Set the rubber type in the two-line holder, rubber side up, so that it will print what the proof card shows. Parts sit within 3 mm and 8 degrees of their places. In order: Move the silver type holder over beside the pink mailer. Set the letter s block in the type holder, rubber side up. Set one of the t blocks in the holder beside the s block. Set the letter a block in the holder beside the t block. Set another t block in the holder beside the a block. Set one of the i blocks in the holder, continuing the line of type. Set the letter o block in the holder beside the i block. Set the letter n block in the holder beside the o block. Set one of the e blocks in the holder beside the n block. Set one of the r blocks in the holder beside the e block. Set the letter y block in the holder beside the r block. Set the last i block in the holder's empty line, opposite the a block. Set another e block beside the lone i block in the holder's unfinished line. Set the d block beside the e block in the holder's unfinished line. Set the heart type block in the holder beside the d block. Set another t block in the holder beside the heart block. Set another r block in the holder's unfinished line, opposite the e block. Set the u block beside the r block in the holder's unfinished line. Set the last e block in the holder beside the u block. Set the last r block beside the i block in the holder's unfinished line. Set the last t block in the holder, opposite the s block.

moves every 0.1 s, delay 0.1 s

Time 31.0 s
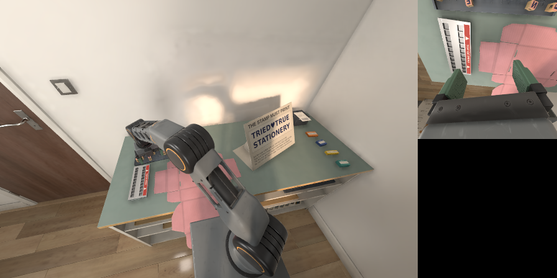C546 R433639359498600504582499557082e494562304 E489546

R556435519499478498460
R557438516500479498460
R557445512500479498460
R556458509499479498465
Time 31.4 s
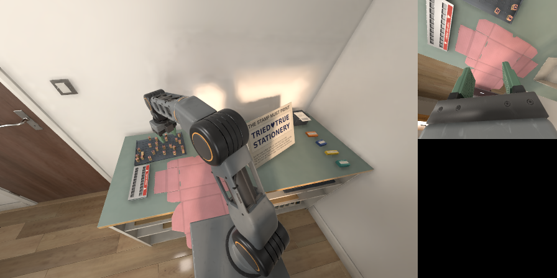C546 R458612366499600503559498580046e510550299 E489546

R555473507499479499500
R555485504499479499500
R554493500499479499500
R552498497500478499500
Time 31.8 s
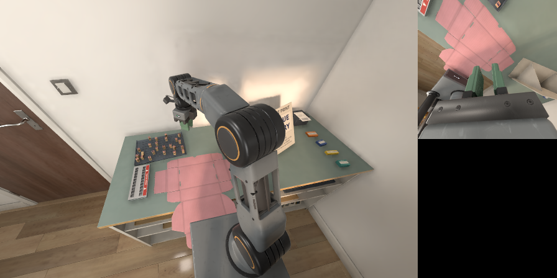C546 R478604368499600502535499594020e519545295 E489546

R552500495500478499500
R551500492500479498500
R548500490499479499500
R546500488499479499500
